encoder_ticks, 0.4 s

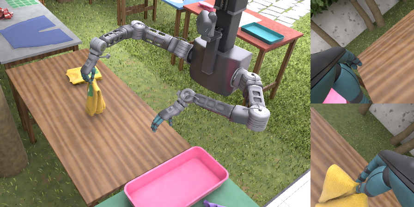R joints 122 64 -118 80 95 -65 11, 613 -471 283, -13 -4 -99, 99 4 -13, 0, tips 16 42 124, 22 55 127, 2 49 125, -13 47 122. L joints 95 41 -93 119 51 -66 68, 532 41 221, 16 -5 -99, -93 33 -17, 96, tips 15 10 124, 21 -104 124, 4 -105 125, -13 -105 121. Torso joints 291. Base. Camera 1448 777 1335, -58 -51 -63, -69 72 6
3439,2781,707,2958,3131,1304,2174,0,16,42,124,22,55,127,2,49,125,-13,47,122,3126,2513,989,3400,2624,1292,2825,96,15,10,124,21,-104,124,4,-105,125,-13,-105,121,291,0,0,2048

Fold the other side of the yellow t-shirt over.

3404,2760,726,2901,3182,1320,2082,0,21,84,99,18,25,111,6,37,118,-13,47,122,3126,2513,989,3399,2624,1292,2825,96,15,10,124,21,-104,124,4,-105,125,-13,-104,121,291,0,0,2048
